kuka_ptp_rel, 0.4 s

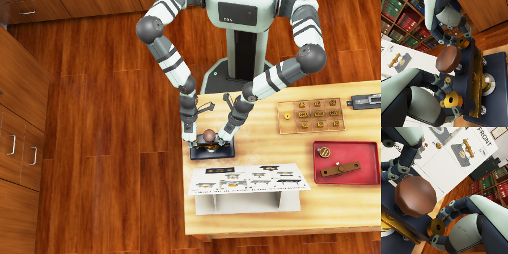R joints 120 11 38 98 33 12 -13, 573 -89 141, -1 -1 -100, 99 12 -1, 23, tips 10 20 104, 20 56 105, 5 55 104, -8 36 47. L joints 115 16 48 102 31 14 -33, 539 33 142, 0 0 -100, -90 44 0, 23, tips 15 -20 105, 20 -57 106, 4 -55 104, -9 -36 47. Torso joints 829. Base. Camera 981 174 1637, -29 -18 -94, -23 97 -11

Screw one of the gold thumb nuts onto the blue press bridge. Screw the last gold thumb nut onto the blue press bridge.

R: PTP_REL {A1 0.14, A2 0.10, A3 -0.03, A4 -0.10, A5 -0.04, A6 -0.27, A7 -0.14}
R: GRIP(27.3)
R: SET_thumb({thumb_x 1.1, thumb_y -4.2, thumb_z 0.4})
R: SET_index({index_x 0.1, index_y 2.9, index_z 0.0})
R: SET_middle({middle_x 0.0, middle_y 3.2, middle_z 0.1})
L: PTP_REL {A1 -0.41, A2 0.55, A3 0.99, A4 -0.17, A5 0.87, A6 -0.07, A7 -0.57}
L: GRIP(29.0)
L: SET_thumb({thumb_x 0.1, thumb_y 4.7, thumb_z 0.5})
L: SET_index({index_x 0.1, index_y -3.9, index_z -0.8})
L: SET_middle({middle_x 0.0, middle_y -3.9, middle_z 0.0})
